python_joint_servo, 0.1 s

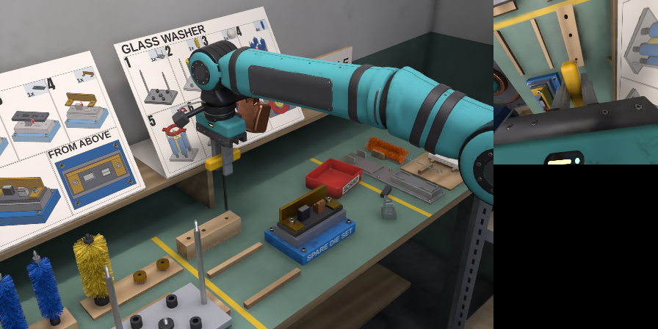R joints -11 19 74 0 87 99, 835 153 176, 0 0 -100, 100 3 0, 19. Camera 18 713 749, 69 -53 -50, -62 -78 -4
arm.servo_j([-0.195, 0.328, 1.296, -0.001, 1.513, 1.733])
arm.gripper.move(0.019)

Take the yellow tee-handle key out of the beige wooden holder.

arm.servo_j([-0.186, 0.289, 1.259, -0.002, 1.590, 1.916])
arm.gripper.move(0.000)
